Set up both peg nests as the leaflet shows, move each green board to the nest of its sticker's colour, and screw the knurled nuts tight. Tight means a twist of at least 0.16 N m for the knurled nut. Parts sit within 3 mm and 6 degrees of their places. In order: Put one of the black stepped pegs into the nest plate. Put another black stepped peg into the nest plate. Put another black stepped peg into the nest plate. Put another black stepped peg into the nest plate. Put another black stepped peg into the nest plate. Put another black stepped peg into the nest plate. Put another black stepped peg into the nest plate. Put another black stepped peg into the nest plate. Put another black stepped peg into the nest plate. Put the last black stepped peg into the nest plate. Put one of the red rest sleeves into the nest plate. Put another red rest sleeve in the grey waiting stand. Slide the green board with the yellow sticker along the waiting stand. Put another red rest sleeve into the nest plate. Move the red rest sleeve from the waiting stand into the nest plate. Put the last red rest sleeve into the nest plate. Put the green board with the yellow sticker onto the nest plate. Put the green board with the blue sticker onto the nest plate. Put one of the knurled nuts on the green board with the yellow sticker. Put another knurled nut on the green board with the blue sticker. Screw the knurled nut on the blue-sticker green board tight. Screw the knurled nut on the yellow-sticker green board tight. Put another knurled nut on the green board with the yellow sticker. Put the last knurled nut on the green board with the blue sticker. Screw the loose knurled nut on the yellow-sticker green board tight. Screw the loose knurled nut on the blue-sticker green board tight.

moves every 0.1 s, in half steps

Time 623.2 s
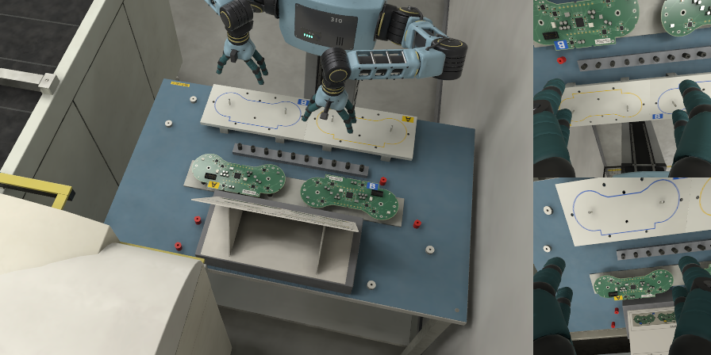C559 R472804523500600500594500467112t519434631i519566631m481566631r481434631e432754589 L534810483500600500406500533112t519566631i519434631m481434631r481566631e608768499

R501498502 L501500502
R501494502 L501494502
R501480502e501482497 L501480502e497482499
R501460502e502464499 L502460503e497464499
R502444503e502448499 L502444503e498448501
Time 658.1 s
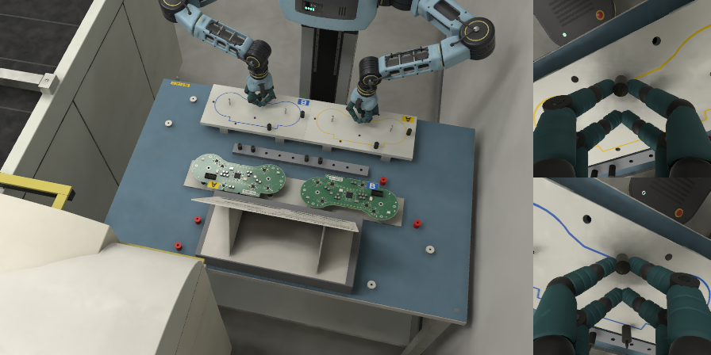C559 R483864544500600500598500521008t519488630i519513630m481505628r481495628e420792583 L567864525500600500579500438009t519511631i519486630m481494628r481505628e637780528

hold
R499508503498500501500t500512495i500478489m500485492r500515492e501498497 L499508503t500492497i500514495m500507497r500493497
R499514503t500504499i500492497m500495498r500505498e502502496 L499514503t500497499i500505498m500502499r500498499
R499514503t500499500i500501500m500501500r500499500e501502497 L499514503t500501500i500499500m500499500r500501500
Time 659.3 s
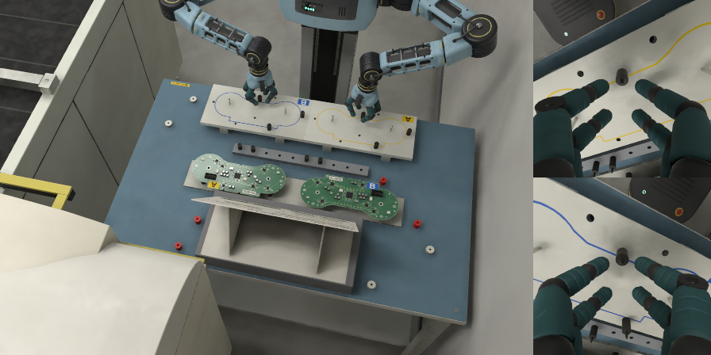C559 R483861544500600500598500521025t519480631i519520631m481519630r481481630e419790583 L567860525500600500579500438025t519521631i519479631m481481630r481519631e639779529

R498438480 L476446475r500502500e478470489
R494460456 L455470453
R493482430 L436490432r500501500
R489498403 L419502415
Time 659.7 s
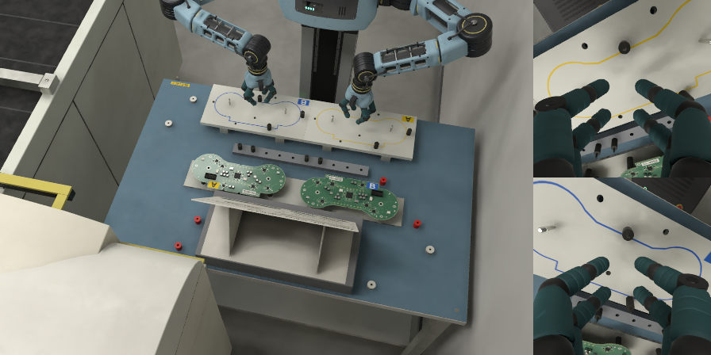C559 R482853537500600500598500521025t519480631i519520631m481520631r481479631e420787581 L560854517500600500579500438025t519521631i519479631m481480631r481521631e633775526

R487508383e534496440 L409508403
R486512371 L403512397
R486512367 L400512394e386516457
R487512368 L403512397e387516466
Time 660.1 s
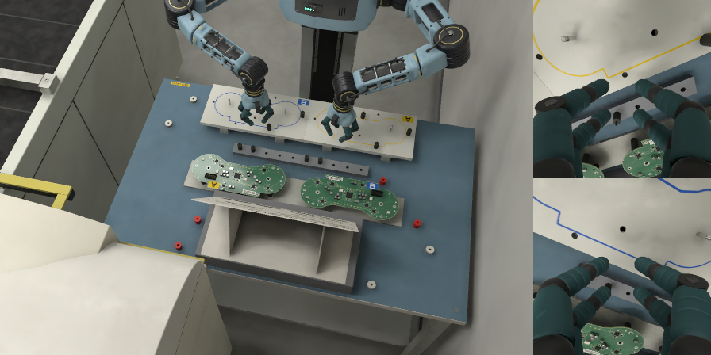C559 R480855517500600501598500521025t519480631i519520631m481520631r481479631e426787571 L544855501501600501579500438025t519521631i519479631m481480631r481521631e617777518

R489514374 L405512400
R490522390 L415518412
R491534409 L430530427
R494554441 L453552450
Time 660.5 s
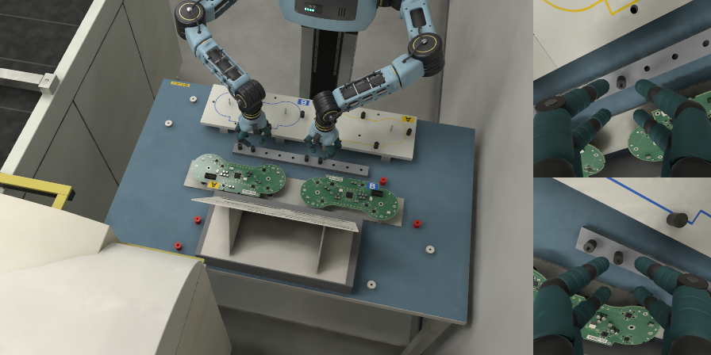C559 R478859499500600501598500521025t519480631i519520631m481520631r481479631e434789562 L531859487501600501579500438025t519521631i519479631m481480631r481521631e601781515

R497572468 L474572472
R499576488 L490578490
R501568497 L498570497e476536500
R501546502 L503548501
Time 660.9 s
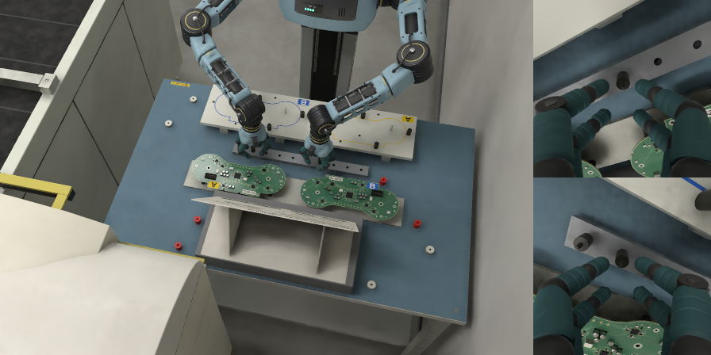C559 R478870496500600500598500521025t519480631i519520631m481520631r481479631e438794559 L529870485500600501579500438025t519521631i519479631m481480631r481521631e594787515

L503526501
hold
hold
hold
hold
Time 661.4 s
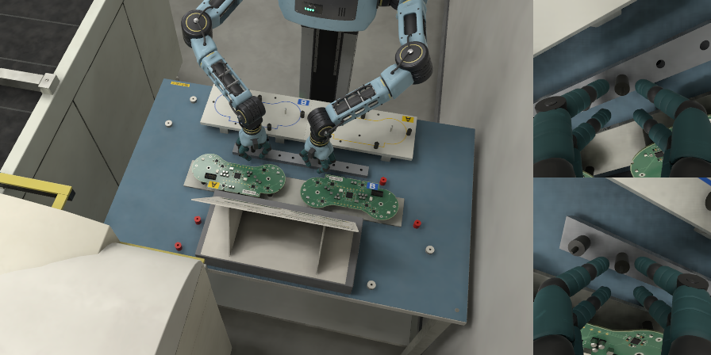C559 R478872496500600500598500521025t519480631i519520631m481520631r481479631e438796559 L529872485500600500579500438025t519521631i519479631m481480631r481521631e594788515

R501500502t500505500i500496500m500495500r500505500 L501500502t500496500i500509500m500505500r500495500
R501502502 L501502502
R501500502t500505500i500496500m500495500r500505500 L501500502t500496500i500504500m500505500
Rt500505500i500496500m500495500r500505500 Lt500496500i500504500m500505500r500495500
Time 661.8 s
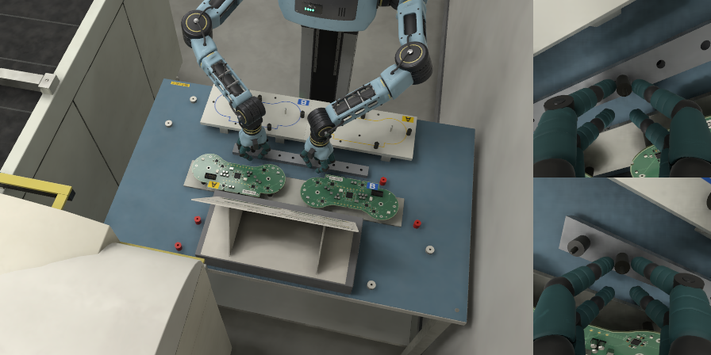C559 R478872496500600500598500521015t519485631i519516631m481516631r481484631e438796559 L529873485500600500579500438014t519517631i519486631m481485631r481516631e594789515

Rt500504500i500496500m500495500r500505500 Lt500496500m500504500r500495500
Ri500496500 Lt500495500
Rt500504498i500493497m500493497r500507497 Lt500492497i500513495m500512495r500489495
R499496503t500512495i500482492m500483492r500517492 L502496503t500485492i500525486m500523487r500478488
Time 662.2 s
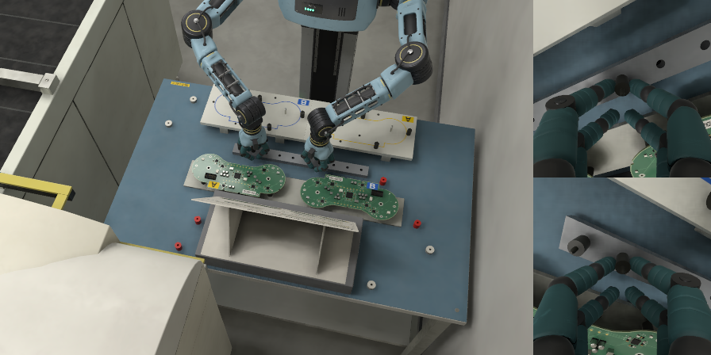C559 R478872496500600500598500521011t519487631i519514631m481509630r481491630e438796559 L529872485500600500579500438010t519513631i519487631m481493629r481508629e594789515

R499484503t500516492i500476488m500479488r500522488 L502484503t500483491i500529483m500525485r500476486
R501466502t500514494i500479490m500485492r500515492 L501470502t500486493i500525486m500516490r500484491
R501442502i500480491e494472502 L501448502t500485493i500526485m500517490r500483490
R501422504m500487494r500513494e493460500 L502430503t500484492i500527484m500519489r500482489
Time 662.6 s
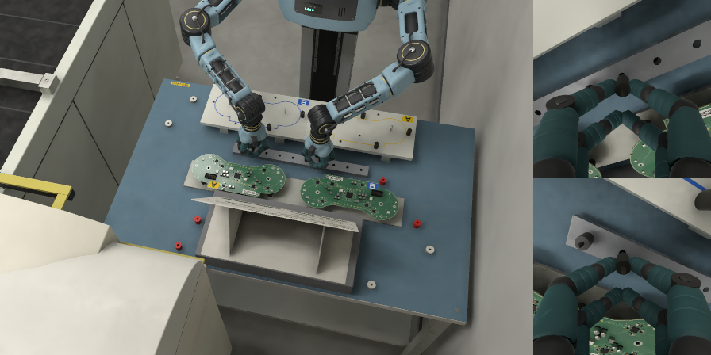C559 R478867496500600499598500521009t519489630i519514631m481505628r481495628e437794559 L529868485500600500579500438009t519513630i519488630m481495628r481506628e595787515

R495412511t500512495i500481491m500488494r500512494 L505418507t500483492i500528483m500519488r500481488
R489416522 L512418514m500520488
R476434543i500482492 L526430528i500529482m500520487r500480487
R461458563t500511495m500489494r500511494 L544450543
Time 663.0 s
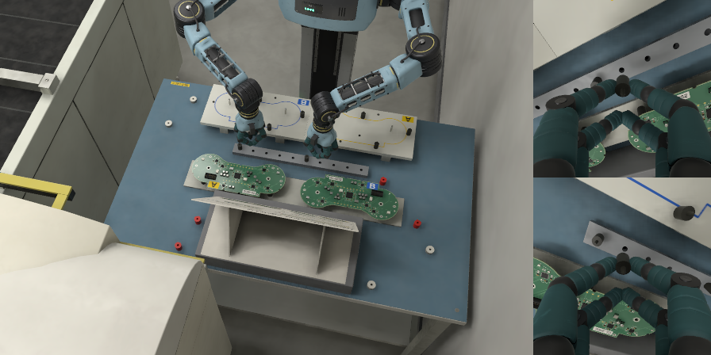C559 R476855500500600499598500521009t519488630i519514631m481506628r481494629e434788562 L531856487500600500579500438008t519513630i519488630m481495628r481505627e599781515

R446478588t500511496 L564472561t499483491e573470511
R438492604m500489495 L575488574
R438498604 L575498574
R448502590i500483493m500490495r500510495 L565502567t500482491i500530481m500522486r500479486
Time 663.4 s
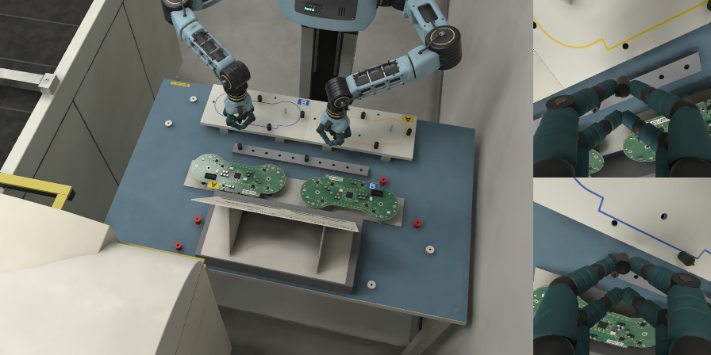C559 R466853515500600499598501521009t519488631i519514631m481506629r481494628e423787575 L542853497499600499579500438008t518513629i519488630m481495628r481505627e612776517

R466502560t500510495i500484493m500491495r500509495 L543502545t500481490i500532479m500523484r500477485
Rt500509496i500485494m500492496r500508496 Lt500480490m500524484
L511502509
Rm500491496r500509496
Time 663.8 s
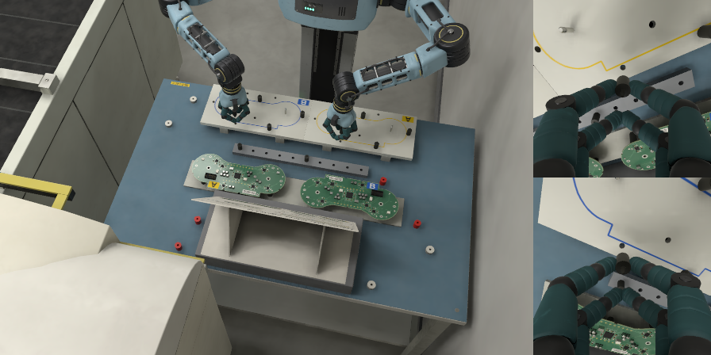C559 R463854520500600499598500521009t519488630i519514631m481506629r481494629e420787582 L546854501500600500579500438008t518513629i519488630m481495627r481505627e617776518

Rt500510496i500483493m500490495r500510495 L502500503502500499500
R501498504
R501500504 L502502503
R499516503 L502518503
